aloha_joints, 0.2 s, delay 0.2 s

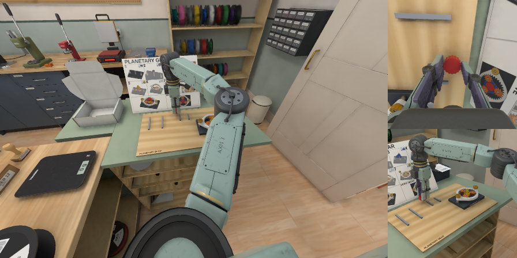R joints 41 104 -91 67 -76 95 120, 848 -74 58, 0 0 -100, 100 -6 0, 34. Torso joints 619. Camera 235 -20 491, 69 -18 -70, -25 -97 0
[0.718, 1.823, -1.589, 1.172, -1.329, 1.652, 2.091, 0.28, 0.619]

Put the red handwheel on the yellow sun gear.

[0.934, 1.870, -1.531, 1.354, -1.285, 1.673, 2.079, 0.27, 0.619]
